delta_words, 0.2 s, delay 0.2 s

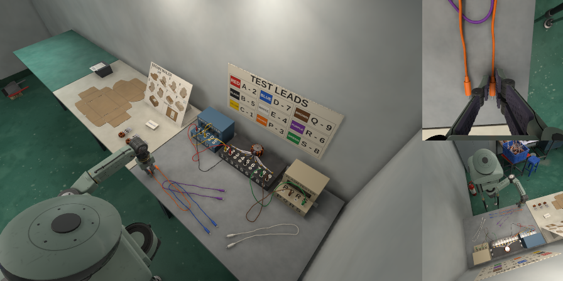R -394 1103 691, 0 100 0, -74 0 -67, 10. Base. Camera 1122, -3 77 64, 100 4 0

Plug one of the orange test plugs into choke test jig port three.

R right 4 up 57 away 1 tipaway 10 cw 10 tipright 5 close 10 B500500500
